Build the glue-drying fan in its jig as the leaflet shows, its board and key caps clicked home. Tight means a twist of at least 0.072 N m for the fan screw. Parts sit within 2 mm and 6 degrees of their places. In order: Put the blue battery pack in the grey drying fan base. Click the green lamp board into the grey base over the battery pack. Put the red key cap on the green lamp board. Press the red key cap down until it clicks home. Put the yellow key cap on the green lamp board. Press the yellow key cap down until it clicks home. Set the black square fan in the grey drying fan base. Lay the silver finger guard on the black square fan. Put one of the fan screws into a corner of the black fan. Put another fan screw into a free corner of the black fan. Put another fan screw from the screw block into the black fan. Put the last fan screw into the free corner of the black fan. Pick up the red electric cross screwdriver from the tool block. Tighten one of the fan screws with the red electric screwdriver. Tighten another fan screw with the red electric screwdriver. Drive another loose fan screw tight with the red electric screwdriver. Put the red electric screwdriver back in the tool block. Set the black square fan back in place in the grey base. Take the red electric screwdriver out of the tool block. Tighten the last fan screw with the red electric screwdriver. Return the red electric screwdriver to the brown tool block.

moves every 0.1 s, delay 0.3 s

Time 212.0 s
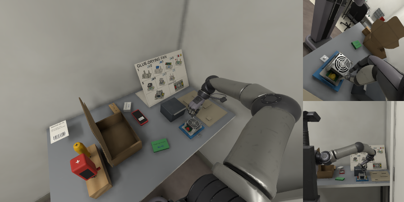C544 R564630354510600498412507453000t513530604i513550605m506537561r492534554e584559301 E473544

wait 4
R499498499
hold
hold
hold
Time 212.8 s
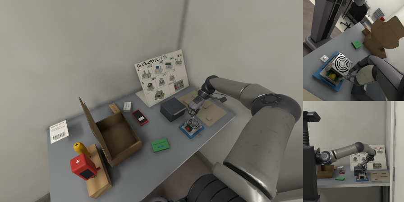C544 R564630354510600498412507453000t513530604i513550605m506537561r492534554e584559301 E473544

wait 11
R500500499
hold
R500501499
R499501499
hold
hold
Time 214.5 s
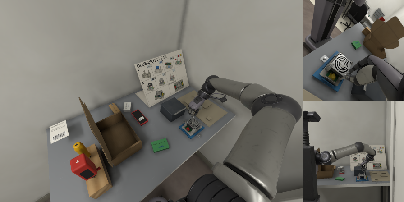C544 R564630354510600498412507453000t513530604i513550605m506537561r492534554e584559300 E473544

hold
hold
hold
R499500499
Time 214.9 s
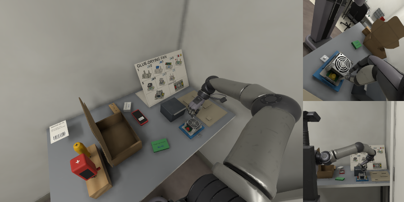C544 R564630354510600498412507453000t513530604i513550605m506537561r492534554e584559301 E473544

R499502499
R500504499
R500506499
R500506499
R499506499
R499504499
R499502500
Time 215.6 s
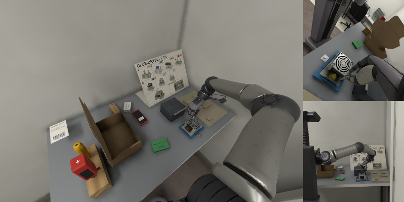C544 R564632354510600498412507453000t513530604i513550605m506537561r492534554e584560301 E473544

hold
hold
hold
R499500499
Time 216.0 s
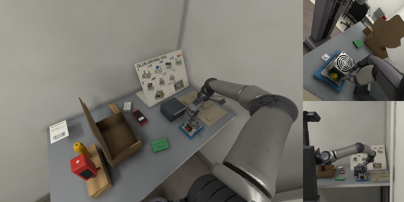C544 R564634354510600498412507453000t513530604i513550605m506537561r492534554e583560301 E473544

Rt500501500i500499500
Rt500499500i500501500
Rt500498500i500503500
R499498499t500496500i500504500
R499496499i499505500
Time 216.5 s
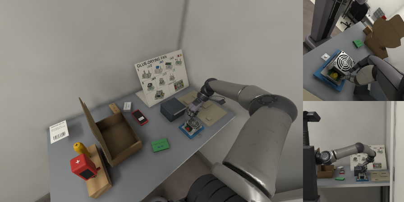C544 R564634354510600498412507453001t513530605i513549605m506537561r492534554e583560301 E473544

R499492499t500496500
R500488499i499501500m500500501r500500501
R500481499
R500476499r500500502
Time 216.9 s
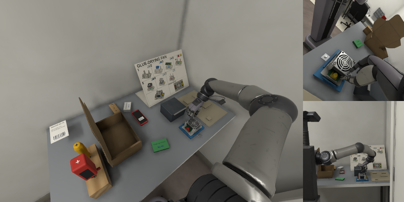C544 R564633354510600498412507453006t513526605i513554605m506537561r492534554e584560301 E473544

R499473499r500500501
R499475499m499500501
R499483499
Rm500500501
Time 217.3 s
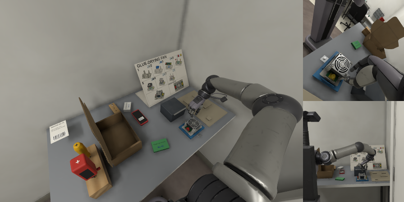C544 R564627354509600498412507453009t513524605i513554605m506537561r492534555e584558299 E473544

hold
hold
hold
R499489499
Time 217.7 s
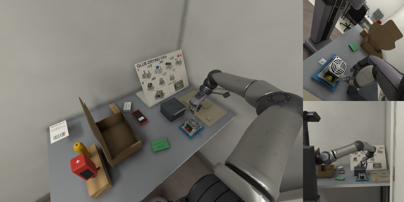C544 R564622354510600498412507453009t513524605i513554605m505536562r492534555e584556299 E473544

R499481499
R499482499
R499489499
hold
hold
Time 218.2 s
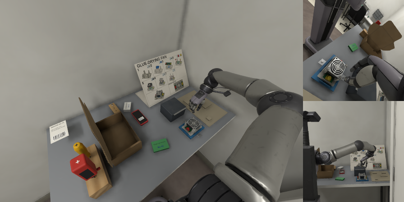C544 R563618354510600498412508453009t513524605i513554605m506536562r492534555e584554298 E473544

hold
hold
B500500508
B500500522
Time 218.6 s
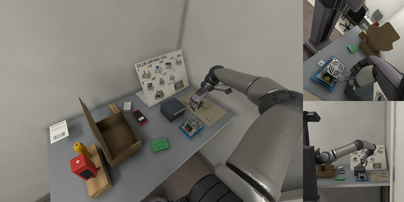C544 R563617354510600498412507453009t513524605i513554605m506536562r492534555e584554298 E473544

B499500537
B499500550
B499500561
B499500568
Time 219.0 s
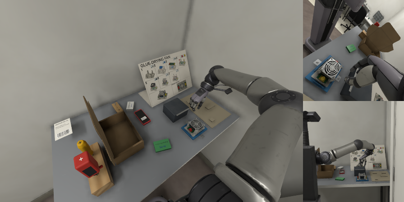C544 R563617354510600498412507453009t513524605i513554605m506536562r492534555e584554298 E473544

B499501571
B499501569
B499500565
B499500557
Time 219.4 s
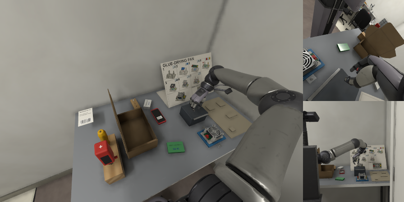C544 R563617354510600498412507453009t513524605i513554605m506536562r492534555e584554298 E473544

B499500545
B500500531
B500500515
hold
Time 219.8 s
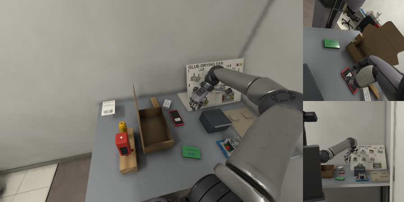C544 R564617354510599498412507453009t513524605i513554605m506536562r492534555e584554298 E473544

hold
hold
hold
R491500508500508500500
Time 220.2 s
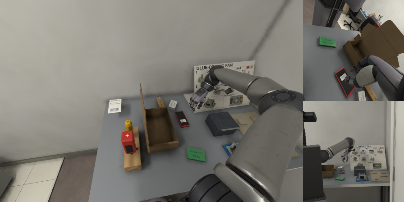C544 R563617354510600498412507453009t513524605i513554605m506536562r492534555e584554298 E473544

R483502516501517501500
R474505526501527501500
R469508532501534502500
R466510536501537502500
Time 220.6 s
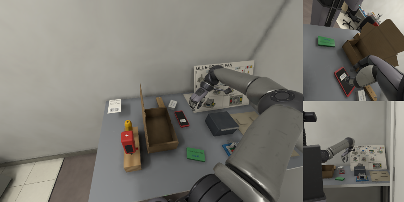C544 R561617357509600497409507460009t513524605i513554605m506536562r492534555e583554299 E473544

R465511537502539502500
R464512538503539502500
R464512537503539502500
R464511537503539501500
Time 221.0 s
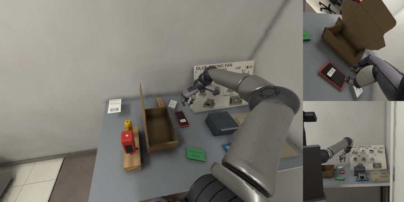C544 R551620368506600495400506500009t513524605i513554605m506536562r492534555e578554303 E473544

R464511537503539501500
R464511537503539501500
R464511537503539501500
R464511537503539500500
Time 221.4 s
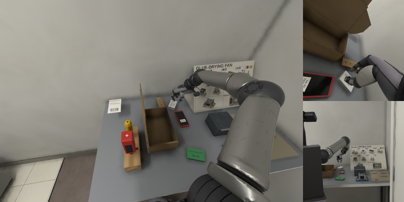C544 R538625381503600495410505544009t513524605i513554605m506536562r492534555e571552307 E473544

R464511536503539500500
R466511534503537500500
R470511530504532500500
R477512522503524500500
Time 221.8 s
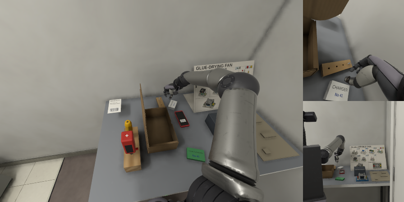C544 R527629393501600497439503579009t513524605i513554605m506536563r492534555e556550314 E473544

R484513514503516500500
R492510507
hold
R499501500
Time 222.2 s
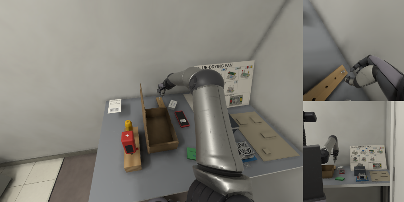C544 R519633402500600499466501594009t513524605i513554605m506536563r492534555e539552317 E473544

hold
hold
hold
hold
hold
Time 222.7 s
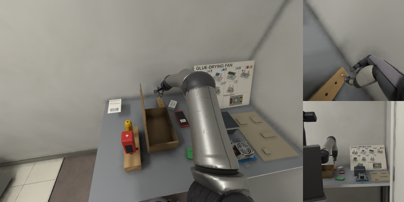C544 R518635403500600500469500595009t513524605i513554605m506536563r492534555e537553318 E473544

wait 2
R499504501
R498510502
R498514503
R498514502
R499512500
R499508499
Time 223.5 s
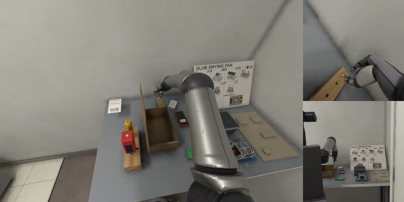C544 R517638404500600500469500595009t513524605i513554605m506536563r492534555e537556319 E473544

R499505499
hold
hold
hold
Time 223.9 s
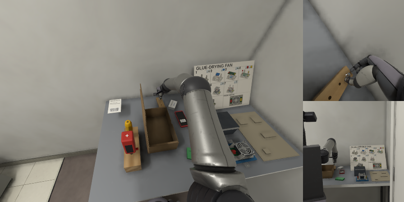C544 R517642404500600500469500595009t513524605i513554605m506536563r492534555e537559320 E473544

Rt500505500i500497501
hold
Rt500505500i501495500
Rt500505500i501493500
Rt500505500i501493500
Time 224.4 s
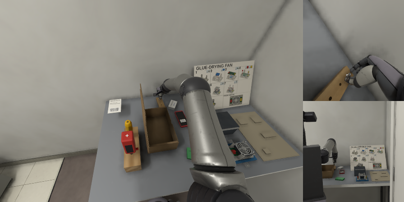C544 R517642404500600500469500595005t513527605i513552606m506536563r492534555e537559320 E473544

Rt500501499i500496499
Rt500502499i500497498m500500499
Ri500498498r500500499
Rm500500498
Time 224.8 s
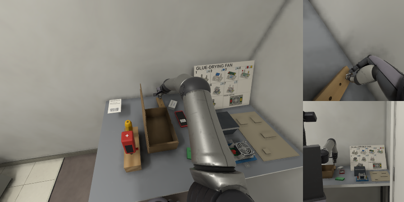C544 R517642404500600500469500595000t513530605i513548607m506536563r492534555e537559320 E473544

hold
hold
hold
R499497499
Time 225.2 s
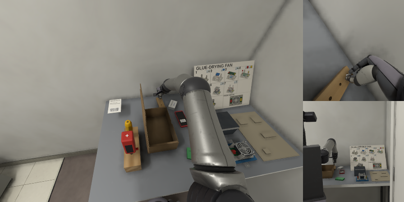C544 R517642404500600500469500595000t512529605i513548605m506537561r492534554e537559320 E473544

R499494499
R500491499
R500489498
R501489498
